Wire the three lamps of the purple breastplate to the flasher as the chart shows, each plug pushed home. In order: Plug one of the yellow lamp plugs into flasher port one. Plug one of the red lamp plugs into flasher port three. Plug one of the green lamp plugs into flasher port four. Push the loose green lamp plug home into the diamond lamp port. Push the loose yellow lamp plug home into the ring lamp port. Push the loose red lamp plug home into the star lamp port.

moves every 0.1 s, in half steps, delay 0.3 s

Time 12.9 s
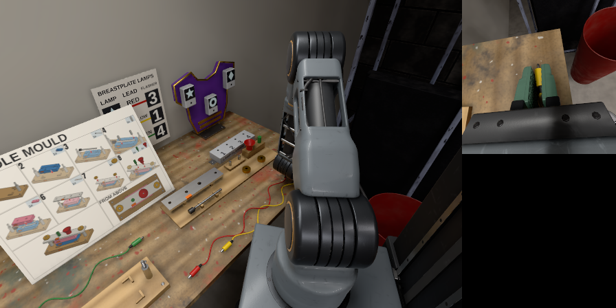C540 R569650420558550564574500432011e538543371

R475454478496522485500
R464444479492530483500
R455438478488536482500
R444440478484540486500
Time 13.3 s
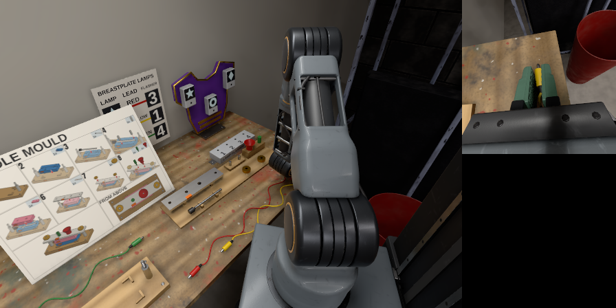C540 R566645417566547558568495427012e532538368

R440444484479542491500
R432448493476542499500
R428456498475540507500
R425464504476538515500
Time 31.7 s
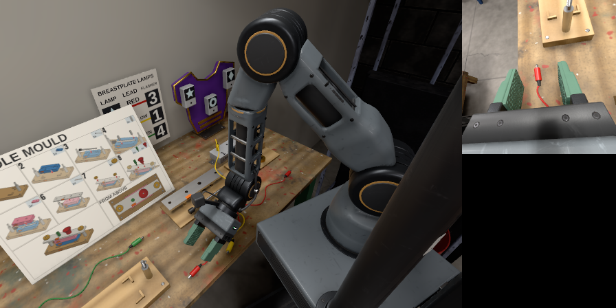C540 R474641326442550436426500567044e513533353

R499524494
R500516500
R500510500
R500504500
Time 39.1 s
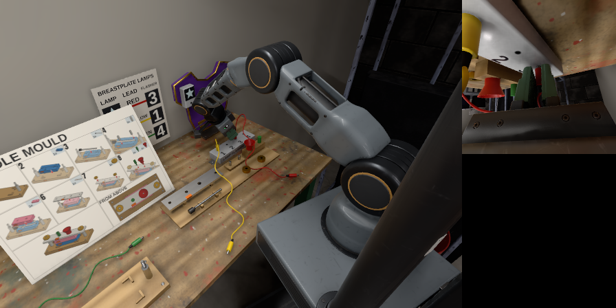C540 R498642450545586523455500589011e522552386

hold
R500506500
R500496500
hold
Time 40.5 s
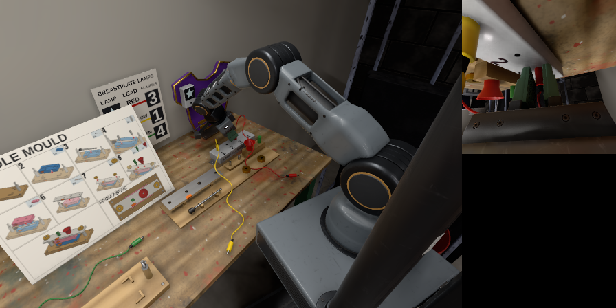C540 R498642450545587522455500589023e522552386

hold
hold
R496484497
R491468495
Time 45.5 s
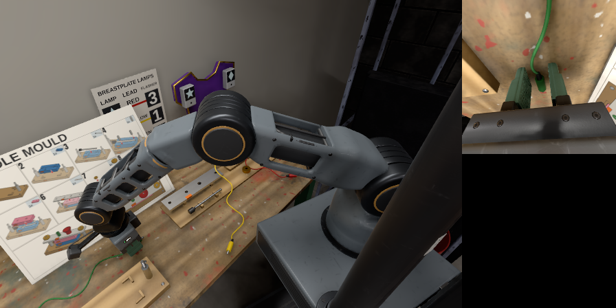C540 R429653339508599509427500569028e495557334

hold
hold
hold
hold
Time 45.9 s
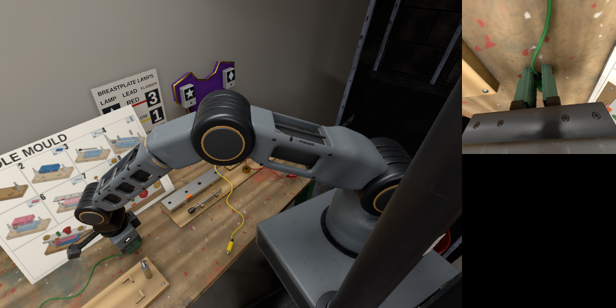C540 R429653339508599509427500569011e495557334

R495488507498502502500
R488476515495506507500
R485464524492508515500
R487454535489512519500
R493442550487514524500
R502434563484516530500
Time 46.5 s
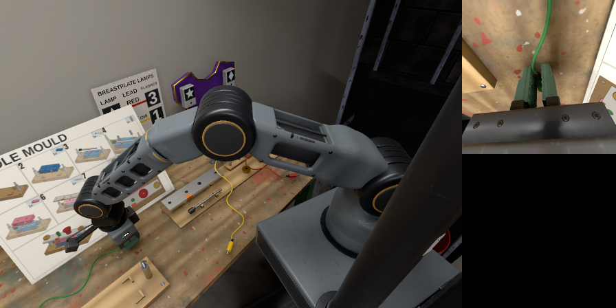C540 R427649342503600505430498571011e497553336

R515430573482516532500
R526430580484514530500
R533432583486514528500
R540432582486512526500
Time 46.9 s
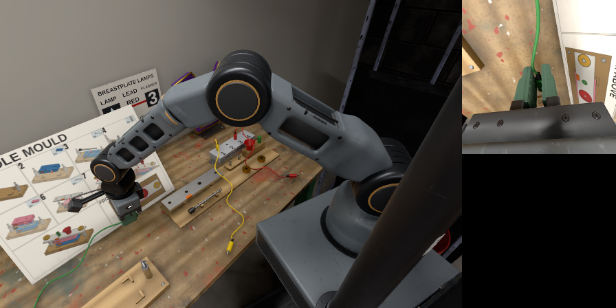C540 R427635355482598495439493579011e506540344

R545434583487510524500
R547438585489510525500
R551440584489510525500
R555440584489508523500
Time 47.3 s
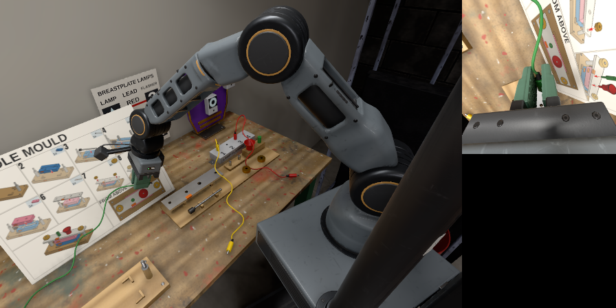C540 R436621373461591487449490585011e519527353

R557442584489506523500
R557444584489506523500
R562446583489506521500
R564448583489506521500
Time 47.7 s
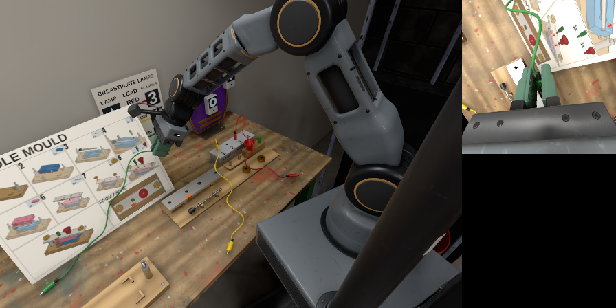C540 R447608391445582483456489589011e532521359

R564450583489506523500
R565452585489506523500
R567454586489506523500
R570458584489504523500
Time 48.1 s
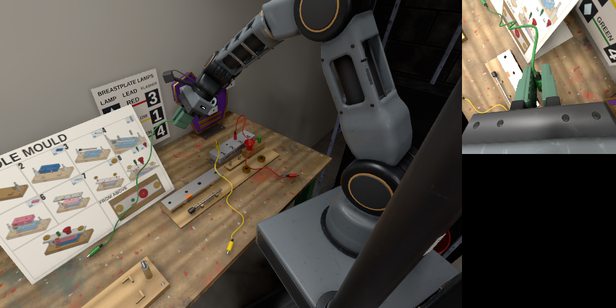C540 R461596410431570480462490592011e542518364

R571464584489504525500
R573468586489504525500
R573476586487504524500
R573484584486504526500
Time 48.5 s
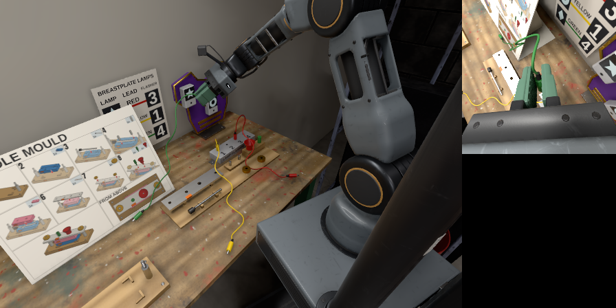C540 R478586430418553477468491594011e549520372

R574498582486504528500
R574514581484502530500
R569538574484502530500
R560562565484502528500
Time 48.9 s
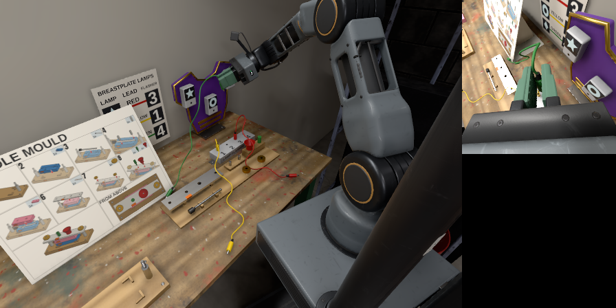C540 R492583446410536475471494595011e556529385

R544586548487500520500
R532604533492500513500
R518616517
R507618507
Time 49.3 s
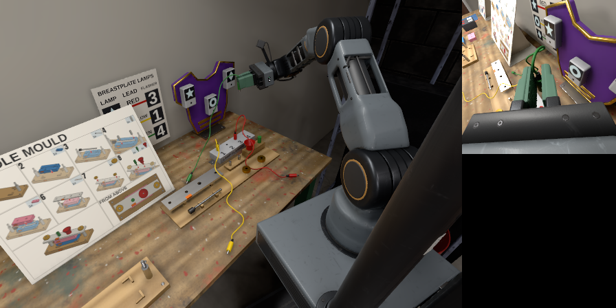C540 R507598461405514472471500596011e561547401

R500608500
R495592495
R495572493
R495556493
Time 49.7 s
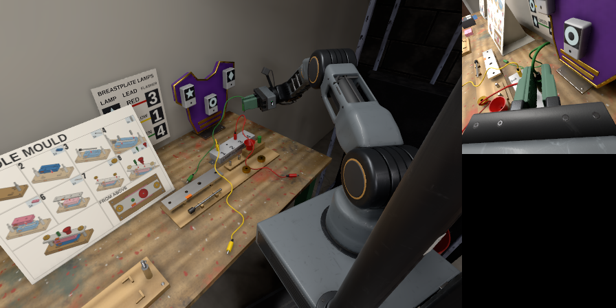C540 R508620463405512472472500596011e562565408

R497538496
R497524496
R498512498
hold
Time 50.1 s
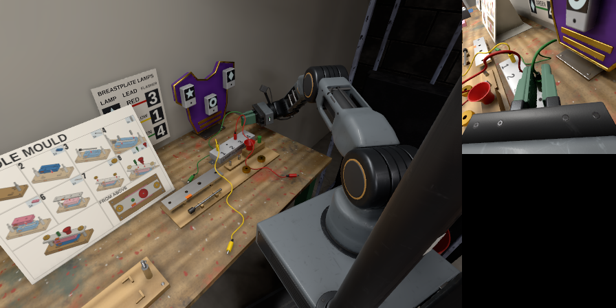C540 R507633461405512472472500596011e561574410

hold
hold
R503504496
R503508492
R503510492
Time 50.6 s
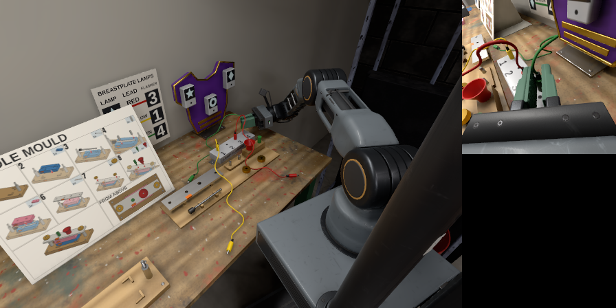C540 R507634461405512472472500596011e561575410

R503510492
R503510496
R500508498
R500508500
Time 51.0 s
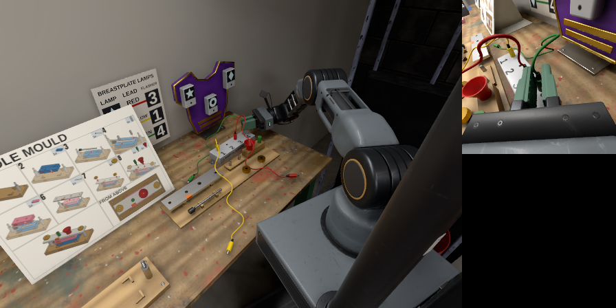C540 R508636460405512472472500596011e561575410

R500510500
R500510500
R498514500
R498516500
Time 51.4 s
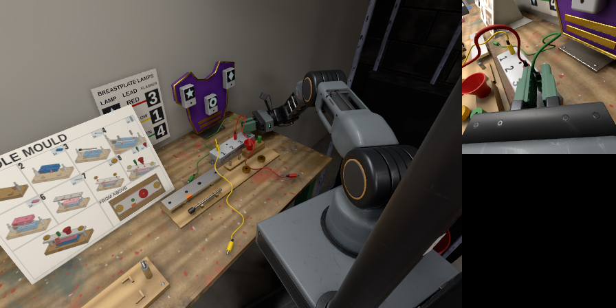C540 R508638460405512472472500596011e562577410

R498520500
R498522500
R498522500
R498518500
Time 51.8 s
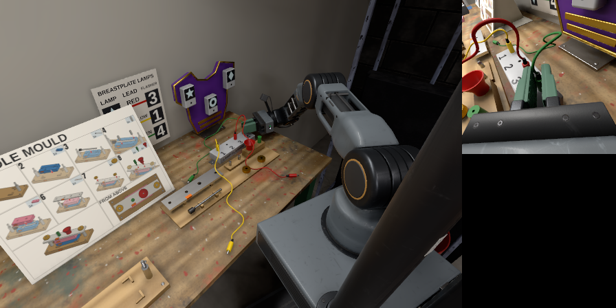C540 R508639460405511472472499596011e562579410

hold
hold
R498506500
R500498500
R500494500
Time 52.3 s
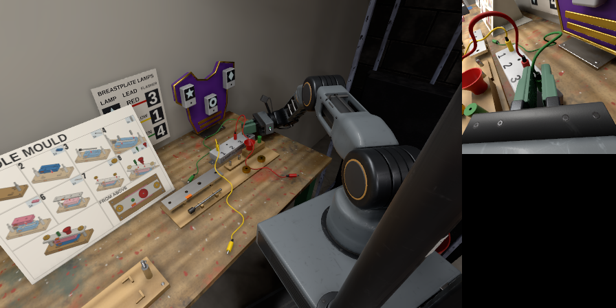C540 R508640460405511472472499596011e562580410

hold
hold
R500494500500500502514
hold
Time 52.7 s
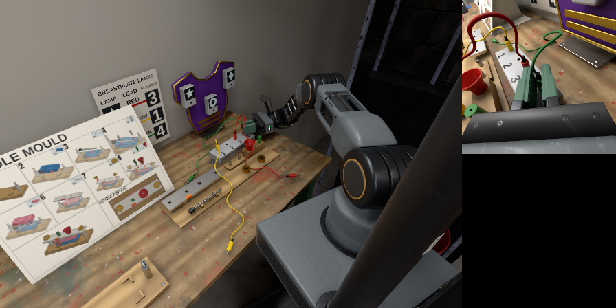C540 R508640460405513472472500596011e562578410

hold
hold
hold
hold
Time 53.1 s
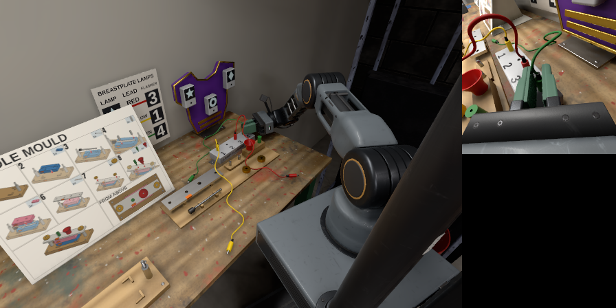C540 R508639460405512472472500596021e562578410

hold
hold
R504488501504498501500
R506472501510496503500
R508456501520494505500
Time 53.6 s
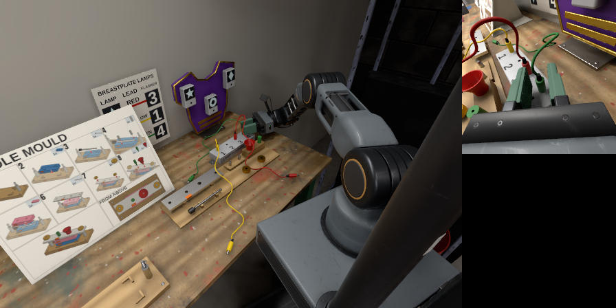C540 R508639460405512472472500596025e562578410

R510446499527492508500
R510436499535490511500
R508434497541486513500
R505434493545484514500
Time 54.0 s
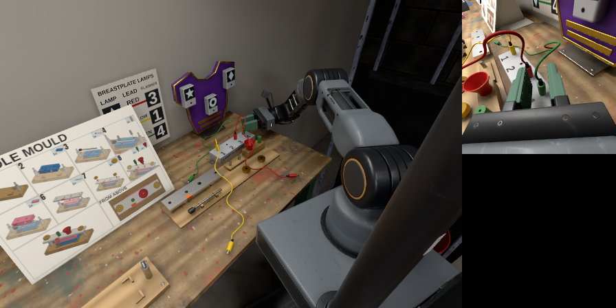C540 R509632460405513470469489594025e562571409

R501436490547484514500
R500438488547482514500
R498442486547482514500
R494446483546482516500
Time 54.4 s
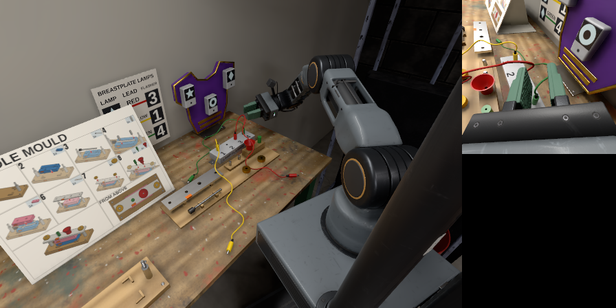C540 R511618459407513465463458583025e563562407

R490450481546480516500
R487456478545478514500
R483460476545478514500
R482464471545478514500
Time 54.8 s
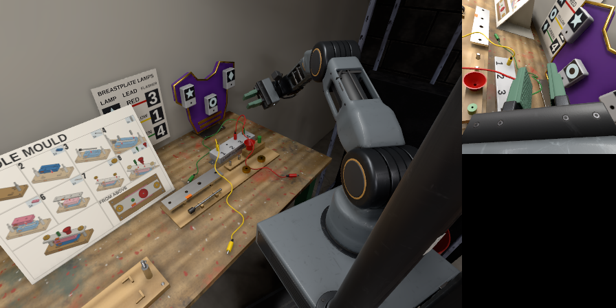C540 R510606455411517458460428557025e562553404

R480470469545476514500
R476474467543474514500
R473480464543474514500
R469486462543472514500
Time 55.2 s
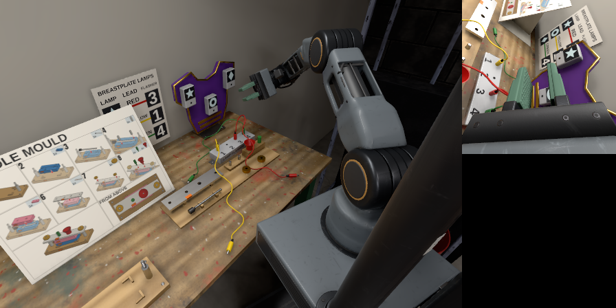C540 R506597449417524450463409518025e559546400

R467490461541470513500
R465496461541470512500
R465502459541470512500
R463506457539468511500
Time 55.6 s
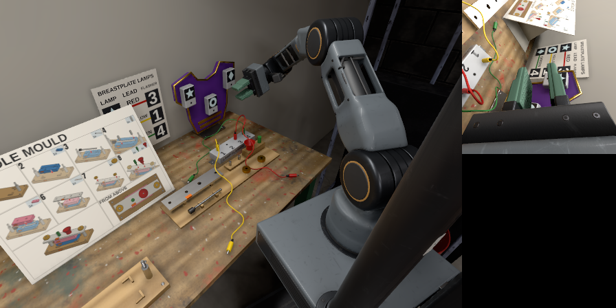C540 R500594441424532443471405486025e554541395

R461512457537466509500
R459516456537466507500
R460522454537466507500
R461526457536464505500
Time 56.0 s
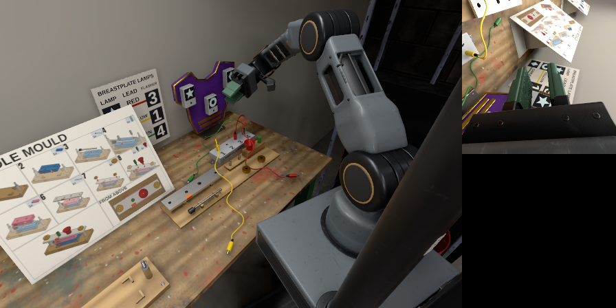C540 R492594432435544438486413453025e548537391

R461532457536462505500
R461536458536462505500
R461538460536462503500
R463542463534464501500
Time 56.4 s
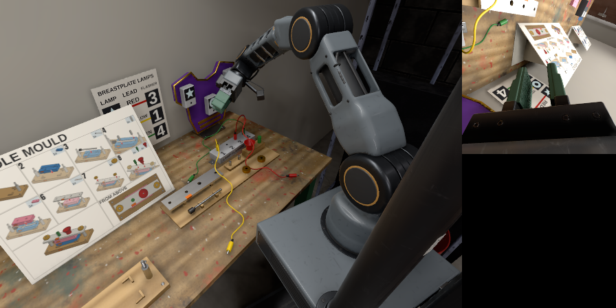C540 R482601422452560437509431428025e541534386

R464546465534464501500
R468548467534462501500
R470550470534462499500
R471554472534462499500
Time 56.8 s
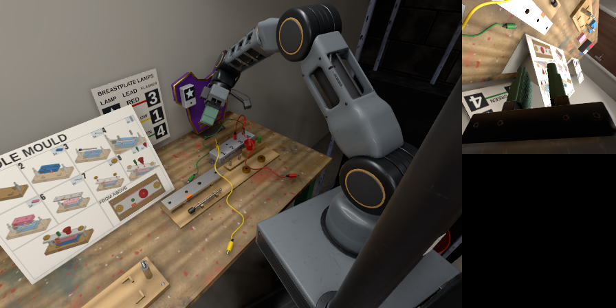C540 R475609414466574442529449419025e534534381

R473556476536462499500
R476558481536464499500
R480558483534464499500
R485556488534466499500
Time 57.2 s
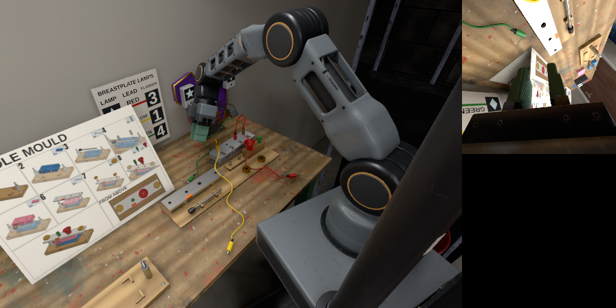C540 R468620408481587455552470420025e527535376

R491550493532470500500
R494542497526476501500
R496538499520480501500
R496532499516486500500
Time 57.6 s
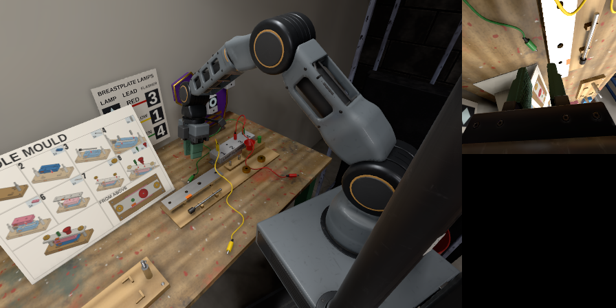C540 R464634405492597478574492433025e521536372

R498524500510492501500
R500512500506496501500
hold
hold
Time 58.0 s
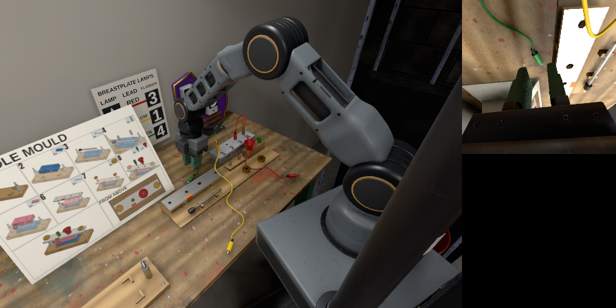C540 R463640404493599489581499441025e519538370

R500508502500496500500
R500516502500490500500
R497522504500482500500
R494526503500478500500
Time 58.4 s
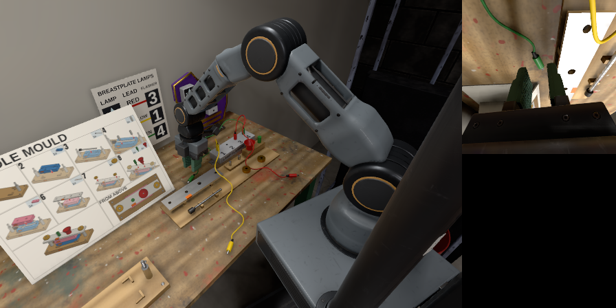C540 R463641405493599491581500442025e519538370

R496532503498480500500
R496536501500484500500
R498532502500490500500
R500526500
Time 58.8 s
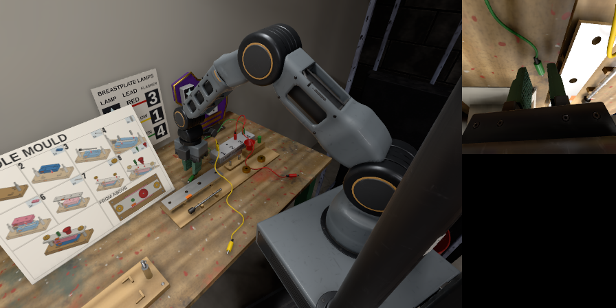C540 R462647405494599489588500453025e516543372

R500516502
R500510502
hold
hold
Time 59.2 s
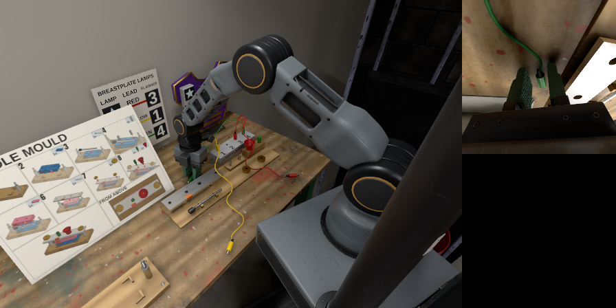C540 R462653405495599489591500459025e514547374

R500502500500500500475
hold
R500500500
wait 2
R502500498
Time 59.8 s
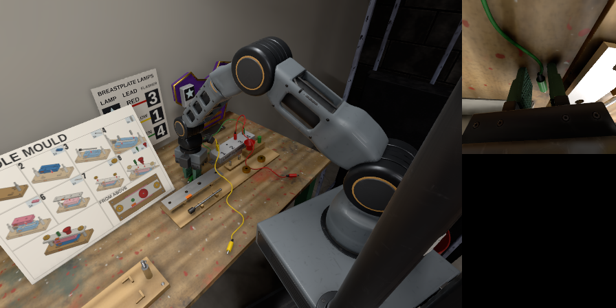C540 R462653406495599489591500459023e514547374

hold
hold
hold
hold
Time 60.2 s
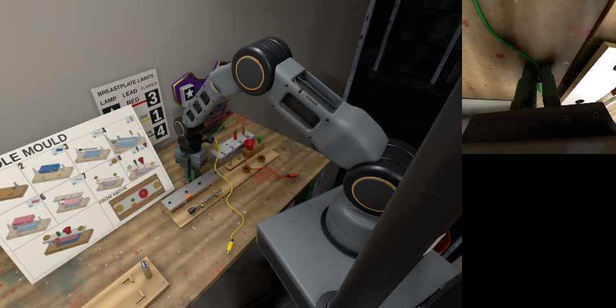C540 R462653406495599489591500459011e514547374

R500486500502504500500
R500468502504506501500
R503448504508512503500
R507434509510518503500
R512418516514526502500
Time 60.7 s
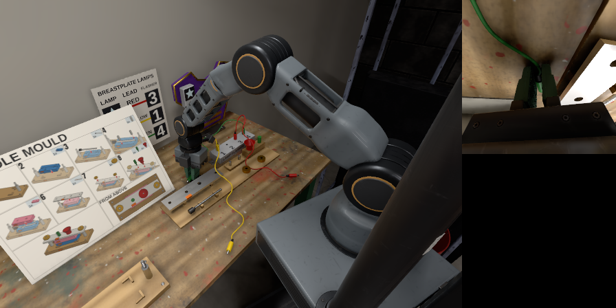C540 R462649406494599491590501456011e515544373

R519408523518532502500
R528408530520536503500
R535410537520536503500
R541416544520536503500
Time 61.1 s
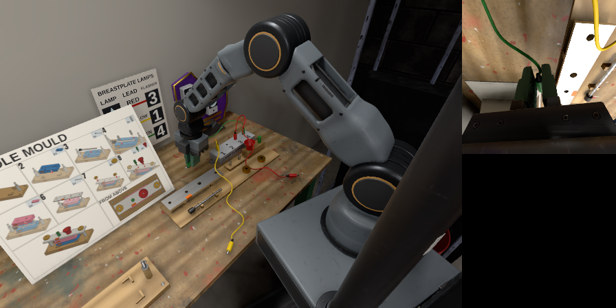C540 R465633409491600502581508441011e522532367

R546422549522538503500
R553430554522538503500
R557436560522538503500
R558444564522538503500
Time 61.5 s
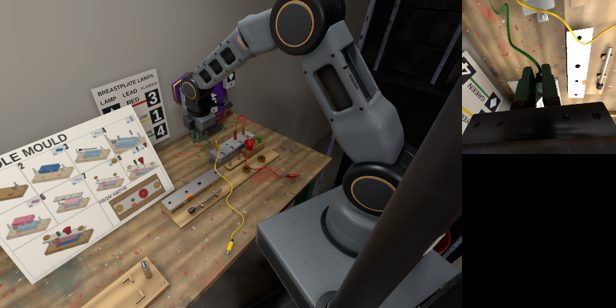C540 R475613419492597522558523422011e533522362

R559450568522538503500
R561458571522538503500
R561466573524540503500
R558474576524540503500
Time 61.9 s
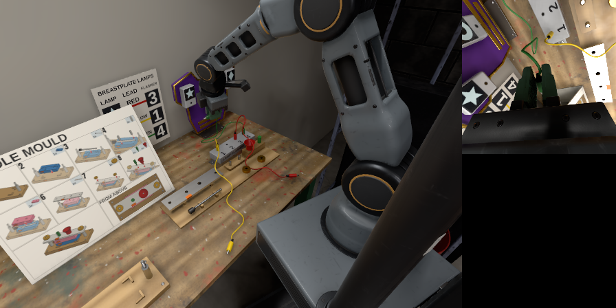C540 R488601433498592538534537413011e541517360

R556482578524540503500
R552490580524540503500
R548498579524540505500
R540508578524542505500
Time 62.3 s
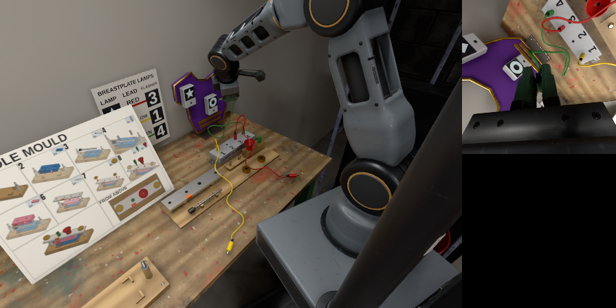C540 R500596450509585553506552415011e544517363

R532516577524542503500
R520526575526542503500
R511532572526540503500
R500536561522536503500
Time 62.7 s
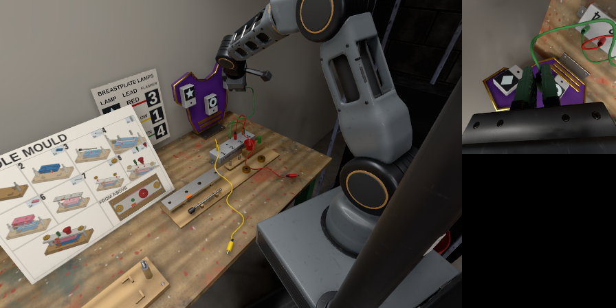C540 R508597464522577561482564425011e541523372

R491538549518532502500
R485534536514526502500
R484530528512518502500
R487522519508510501500
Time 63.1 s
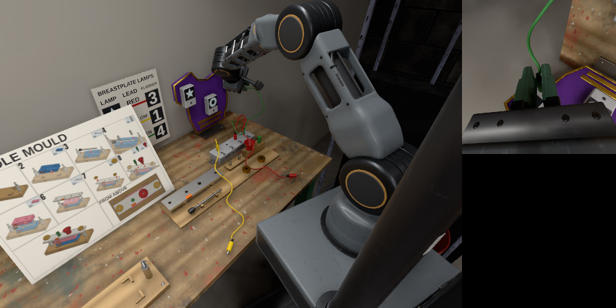C540 R509604477537567564462574444011e534535382

R490516511504506501500
R493508505
hold
hold
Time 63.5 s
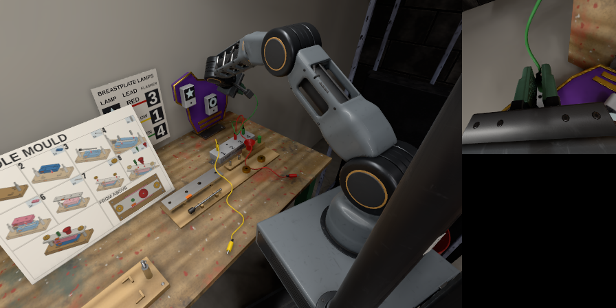C540 R506609482543564564456577453011e530544387

hold
hold
hold
hold
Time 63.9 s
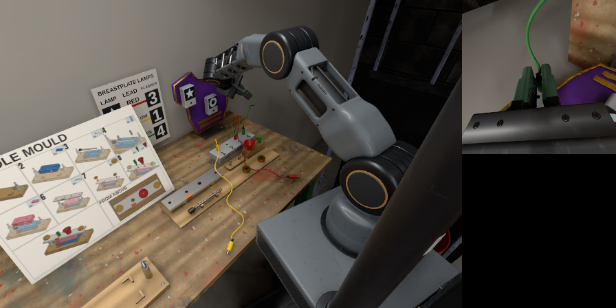C540 R505609482543564564456577453011e530545387

hold
hold
hold
hold
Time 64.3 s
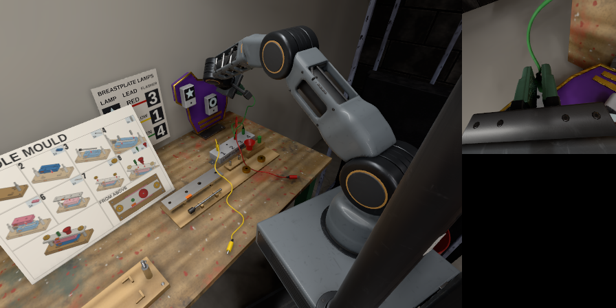C540 R506609482543564564456577453011e530545387

R499494504
R499490510
R498490512
R499492510
